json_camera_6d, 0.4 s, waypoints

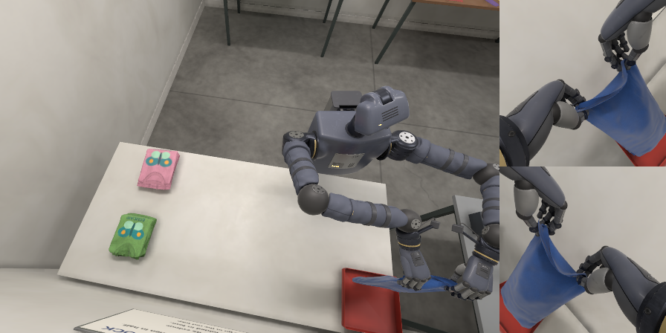R 538 381 781, 2 74 67, 20 65 -73, 0, tips 15 44 123, 21 57 125, 4 57 125, -13 53 122, -27 55 110. L 674 404 771, -16 71 68, 48 -55 69, 0, tips 16 -43 122, 21 -57 125, 4 -58 124, -12 -55 122, -28 -56 109. Base. Camera 1298, 1 -42 -91
{"right": {"position": [0.538, 0.381, 0.781], "rotation": [0.980, -0.147, 0.131, 0.196, 0.654, -0.731], "gripper": 0.000, "thumb": [0.015, 0.044, 0.123], "index": [0.021, 0.057, 0.125], "middle": [0.004, 0.057, 0.125], "ring": [-0.013, 0.053, 0.122], "little": [-0.027, 0.055, 0.110]}, "left": {"position": [0.674, 0.404, 0.771], "rotation": [-0.862, -0.439, 0.254, 0.481, -0.546, 0.686], "gripper": 0.000, "thumb": [0.016, -0.043, 0.122], "index": [0.021, -0.057, 0.125], "middle": [0.004, -0.058, 0.124], "ring": [-0.012, -0.055, 0.122], "little": [-0.028, -0.056, 0.109]}, "base": [0.000, 0.000, 0.000]}

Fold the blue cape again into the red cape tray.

{"right": {"position": [0.539, 0.372, 0.783], "rotation": [0.980, -0.147, 0.131, 0.196, 0.655, -0.730], "gripper": 0.000, "thumb": [0.017, 0.052, 0.119], "index": [0.021, 0.050, 0.122], "middle": [0.004, 0.055, 0.124], "ring": [-0.013, 0.055, 0.122], "little": [-0.027, 0.055, 0.110]}, "left": {"position": [0.676, 0.395, 0.774], "rotation": [-0.861, -0.442, 0.251, 0.481, -0.549, 0.683], "gripper": 0.000, "thumb": [0.016, -0.048, 0.120], "index": [0.021, -0.052, 0.123], "middle": [0.004, -0.058, 0.124], "ring": [-0.012, -0.055, 0.122], "little": [-0.028, -0.056, 0.109]}, "base": [0.000, 0.000, 0.000]}
